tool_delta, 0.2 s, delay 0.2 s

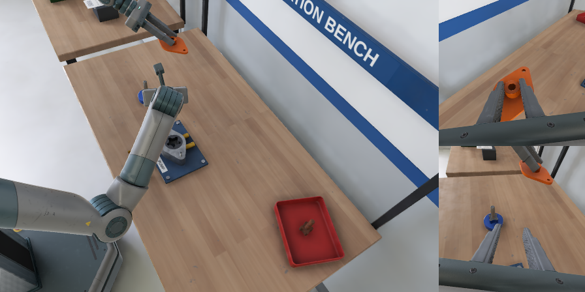R -131 766 752, -15 63 76, 98 1 19, 46. L -124 734 996, 81 57 -12, -14 0 -99, 31. Camera 910, 6 82 57, 100 -8 0

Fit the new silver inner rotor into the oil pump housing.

R537445572516506487500 L500500499500500500470
